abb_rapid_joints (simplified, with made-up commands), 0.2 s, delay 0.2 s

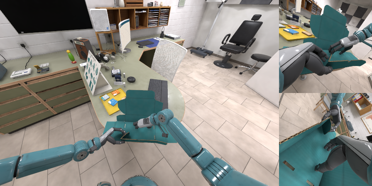R joints 24 12 -36 92 44 -67 -62, 440 -20 769, 25 2 -97, -1 100 2, 69, tips 16 4 125, 21 88 126, 4 89 125. L joints 32 54 -82 101 63 13 52, 361 99 788, -8 -89 -45, -100 8 1, 29, tips 15 -25 124, 21 -69 126, 4 -69 125. Torso joints 318. Base. Camera 145 1 1377, 72 1 -70, 1 -100 0
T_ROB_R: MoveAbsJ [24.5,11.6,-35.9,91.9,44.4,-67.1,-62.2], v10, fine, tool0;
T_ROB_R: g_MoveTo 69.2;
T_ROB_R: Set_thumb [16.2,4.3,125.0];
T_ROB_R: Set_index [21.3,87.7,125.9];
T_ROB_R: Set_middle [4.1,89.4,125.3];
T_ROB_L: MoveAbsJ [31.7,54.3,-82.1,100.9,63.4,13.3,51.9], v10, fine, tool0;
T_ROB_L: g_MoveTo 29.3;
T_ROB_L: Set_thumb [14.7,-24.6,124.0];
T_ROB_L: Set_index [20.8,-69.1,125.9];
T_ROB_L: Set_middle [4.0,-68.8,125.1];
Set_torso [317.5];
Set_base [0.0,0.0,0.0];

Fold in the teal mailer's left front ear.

T_ROB_R: MoveAbsJ [23.6,11.6,-35.7,89.9,45.4,-65.1,-63.9], v50, fine, tool0;
T_ROB_R: g_MoveTo 54.2;
T_ROB_R: Set_thumb [24.7,14.8,125.0];
T_ROB_R: Set_index [21.3,89.4,125.8];
T_ROB_R: Set_middle [4.1,89.6,125.3];
T_ROB_L: MoveAbsJ [31.4,54.0,-81.6,100.9,63.8,12.9,51.4], v10, fine, tool0;
T_ROB_L: g_MoveTo 25.6;
T_ROB_L: Set_thumb [14.7,-23.9,124.1];
T_ROB_L: Set_index [20.8,-68.2,125.0];
T_ROB_L: Set_middle [4.0,-62.2,125.1];
